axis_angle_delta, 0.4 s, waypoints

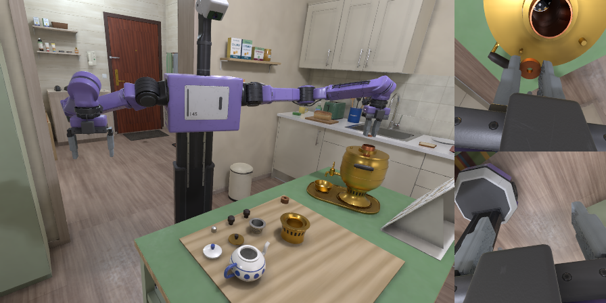R 320 -430 283, 0 0 -100, 0 -100 0, 94. L 381 710 328, 0 -1 -100, -44 -90 1, 25. Base. Camera 1149 -284 578, -88 34 -34, 34 94 6

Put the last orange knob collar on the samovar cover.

right position: 0.0 0.0 0.0
left position: 0.0 1.5 -2.5; rotation: 0.64 -0.14 -0.76 1.0; gripper: 1.0
base: 0.0 0.0 0.0
